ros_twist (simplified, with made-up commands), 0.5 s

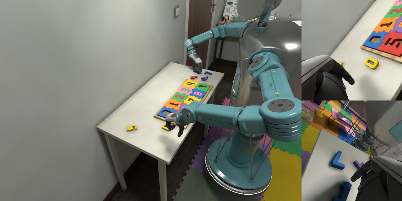R 398 -394 24, -2 1 -100, -73 68 2, 42, tips 15 8 125, 15 87 126, 6 43 74. L 412 379 107, 0 0 -100, -88 48 0, 27, tips 15 -18 124, 16 -76 126, 6 -44 74. Base. Camera 285 982 766, 29 -74 -61, -95 -31 -7

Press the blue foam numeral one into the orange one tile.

right_twist: {linear: {x: 0.000, y: 0.000, z: -0.008}, angular: {x: 0.00, y: 0.00, z: 0.00}}
right_gripper: {position: 0.034}
right_thumb: {thumb_x: 0.000, thumb_y: 0.011, thumb_z: 0.000}
right_index: {index_x: 0.000, index_y: -0.009, index_z: 0.000}
right_middle: {middle_x: 0.000, middle_y: 0.000, middle_z: 0.000}
left_twist: {linear: {x: 0.000, y: 0.000, z: 0.000}, angular: {x: 0.00, y: 0.00, z: 0.00}}
left_gripper: {position: 0.027}
left_thumb: {thumb_x: 0.000, thumb_y: 0.000, thumb_z: 0.000}
left_index: {index_x: 0.000, index_y: 0.000, index_z: 0.000}
left_middle: {middle_x: 0.000, middle_y: 0.000, middle_z: 0.000}
cmd_vel: {linear: {x: 0.000, y: 0.000}, angular: {z: 0.000}}
